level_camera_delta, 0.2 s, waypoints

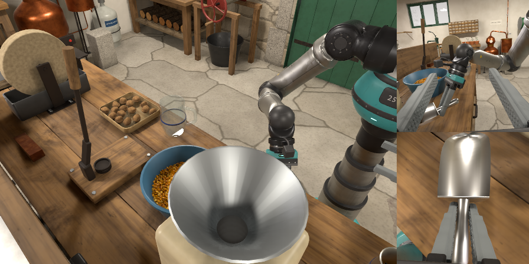R 227 675 468, 3 83 -56, -99 11 11, 17. L 423 483 444, -81 -7 58, 58 -1 81, 80. Camera 723, -1 67 74, 100 1 0

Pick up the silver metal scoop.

R479449537503523473483 L500499500500500500500
